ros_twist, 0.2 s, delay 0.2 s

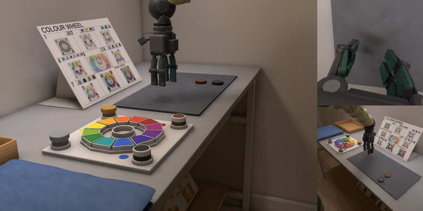R 737 -321 83, 0 1 -100, -1 -100 -1, 56. Camera 143 639 343, 52 -80 -30, -85 -53 -3

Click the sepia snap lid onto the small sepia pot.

twist: {linear: {x: -0.010, y: -0.278, z: -0.001}, angular: {x: -0.01, y: -0.04, z: -0.11}}
gripper: {position: 0.056}
